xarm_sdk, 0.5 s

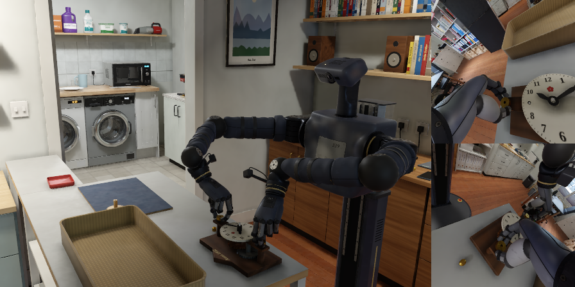R 519 -106 91, 0 0 -100, -41 91 1, 18, tips 15 30 124, 24 63 126, 6 62 125, -10 43 56, -22 42 51. L 509 99 92, 0 -1 -100, -86 -51 0, 18, tips 15 -31 124, 24 -63 125, 6 -64 126, -10 -43 56, -22 -42 51. Base. Camera 1220 914 666, -54 -81 -25, -83 55 1
right.set_servo_cartesian([519.4, -106.4, 91.1, 179.7, -0.1, -155.6])
right.set_gripper_position(160)
right.move_thumb(14.9, 29.8, 123.7)
right.move_index(23.6, 63.3, 125.7)
right.move_middle(6.2, 62.4, 124.6)
right.move_ring(-9.8, 42.5, 56.0)
right.move_little(-22.1, 41.6, 50.8)
left.set_servo_cartesian([508.8, 99.3, 92.2, -180.0, -0.4, -59.5])
left.set_gripper_position(155)
left.move_thumb(15.5, -30.7, 124.5)
left.move_index(24.1, -62.7, 125.3)
left.move_middle(6.3, -63.7, 125.5)
left.move_ring(-10.0, -43.3, 55.8)
left.move_little(-21.8, -41.6, 50.9)
base.move(0.0, 0.0, 0.0)

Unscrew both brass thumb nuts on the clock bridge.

right.set_servo_cartesian([518.9, -106.5, 90.8, 179.8, 0.2, -108.3])
right.set_gripper_position(31)
right.move_thumb(16.1, 39.5, 121.4)
right.move_index(22.6, 56.4, 123.8)
right.move_middle(6.1, 58.6, 123.7)
right.move_ring(-10.0, 42.0, 56.5)
right.move_little(-21.6, 41.2, 51.2)
left.set_servo_cartesian([508.4, 100.1, 91.9, -180.1, -0.1, -12.5])
left.set_gripper_position(24)
left.move_thumb(16.6, -42.0, 121.3)
left.move_index(22.8, -57.3, 123.9)
left.move_middle(6.2, -57.9, 123.3)
left.move_ring(-10.3, -42.8, 56.0)
left.move_little(-21.1, -40.8, 51.6)
